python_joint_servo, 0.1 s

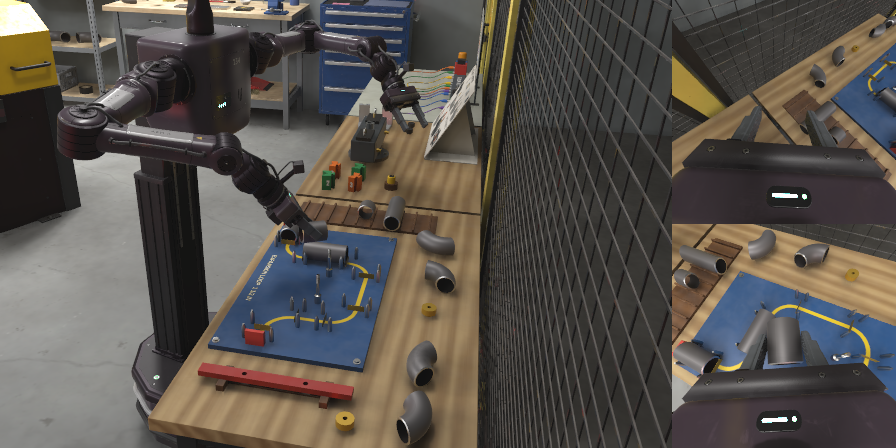R joints 74 81 -88 119 -37 -2 -100, 507 -221 132, 50 47 -73, 68 -73 0, 48. L joints 61 90 -59 113 -43 5 -94, 555 330 238, 66 -38 -65, -50 -87 0, 63. Torso joints 744. Base. Camera 1119 -1397 818, -38 81 -45, 90 44 2
right.servo_j([1.294, 1.409, -1.531, 2.080, -0.638, -0.043, -1.744])
right.gripper.move(0.048)
left.servo_j([1.070, 1.564, -1.029, 1.971, -0.744, 0.093, -1.636])
left.gripper.move(0.063)
torso.move(0.744)
base.move(0.000, 0.000, 0.000)

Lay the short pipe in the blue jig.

right.servo_j([1.278, 1.440, -1.509, 2.009, -0.624, -0.075, -1.685])
right.gripper.move(0.038)
